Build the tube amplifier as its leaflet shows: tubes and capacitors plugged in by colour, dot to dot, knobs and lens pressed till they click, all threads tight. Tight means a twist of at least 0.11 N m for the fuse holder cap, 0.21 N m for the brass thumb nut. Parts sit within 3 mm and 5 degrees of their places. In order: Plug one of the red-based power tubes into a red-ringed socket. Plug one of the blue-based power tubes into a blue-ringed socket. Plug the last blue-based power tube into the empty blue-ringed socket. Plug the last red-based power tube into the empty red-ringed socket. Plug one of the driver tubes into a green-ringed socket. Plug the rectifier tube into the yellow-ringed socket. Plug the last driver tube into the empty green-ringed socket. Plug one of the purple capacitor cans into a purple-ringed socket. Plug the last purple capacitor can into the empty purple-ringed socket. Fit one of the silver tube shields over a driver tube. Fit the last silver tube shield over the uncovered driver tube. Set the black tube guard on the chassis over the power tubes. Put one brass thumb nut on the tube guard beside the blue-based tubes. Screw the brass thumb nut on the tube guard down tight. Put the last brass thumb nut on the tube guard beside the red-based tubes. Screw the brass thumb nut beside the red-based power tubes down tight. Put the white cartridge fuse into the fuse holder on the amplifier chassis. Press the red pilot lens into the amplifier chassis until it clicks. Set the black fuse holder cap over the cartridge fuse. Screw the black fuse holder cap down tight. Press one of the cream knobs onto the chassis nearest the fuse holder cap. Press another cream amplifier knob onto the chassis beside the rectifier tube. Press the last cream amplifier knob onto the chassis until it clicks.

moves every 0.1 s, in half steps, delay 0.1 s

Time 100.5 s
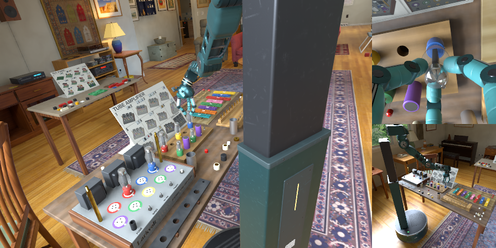C527 R487627536500600500595500531023t500483653i518510653m482510653e517550480

R500482500500498500500t500521488i469483479m531483479
R498462499500494500500t500520489
R494438494502480501500i469483479m531483479
R488422486503464502500i469483479m531483479
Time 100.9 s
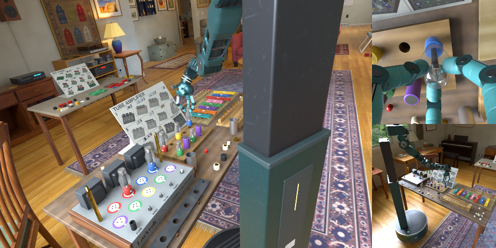C527 R486622536500600500594500534021t500484651i517510652m483510652e518551479

R480426472511464504500
R471438462521468508500i469484479m531483479
R469446454526472511500i469484479m531484479
R465452446537472515500i469484479m531484479
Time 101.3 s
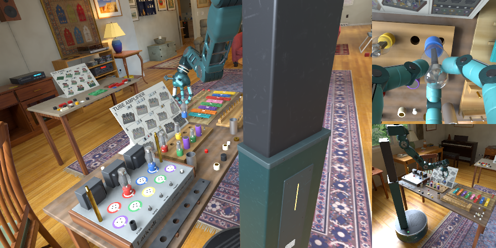C527 R482607530494599511582498557021t500484651i517510652m483510652e517557472

R459460436549472520500i469484479m531484479
R457468428554466518500i469484479m531484479
R456474425557458513500i469484479m531484479
R458482426557450506500i468484479m532484479
